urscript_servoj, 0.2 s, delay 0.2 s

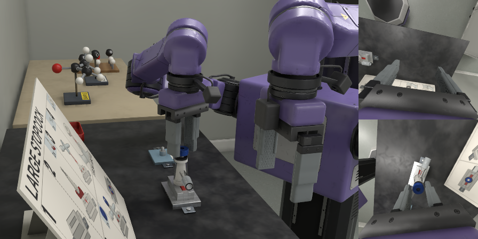R joints 106 19 106 84 -16 -148 -140, 473 -36 113, 0 0 -100, 100 -1 0, 37. L joints 154 17 25 69 12 -112 25, 541 235 172, 0 0 -100, 48 88 0, 94. Torso joints 545. Base. Camera 1044 522 444, -67 -67 -32, -71 70 3
servoj([1.8538, 0.3284, 1.8536, 1.4583, -0.2850, -2.5784, -2.4402]) # right
rq_move(155) # right
servoj([2.6886, 0.2896, 0.4406, 1.2097, 0.2102, -1.9623, 0.4309]) # left
rq_move(0) # left
set_torso([0.545])
set_base([0.000, 0.000, 0.0000])

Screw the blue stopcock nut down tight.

servoj([1.8318, 0.3221, 1.8815, 1.4579, -0.2730, -2.6221, -2.5492]) # right
rq_move(196) # right
servoj([2.6875, 0.2889, 0.4406, 1.2085, 0.2106, -1.9628, 0.4310]) # left
set_base([0.000, 0.000, 0.0001])
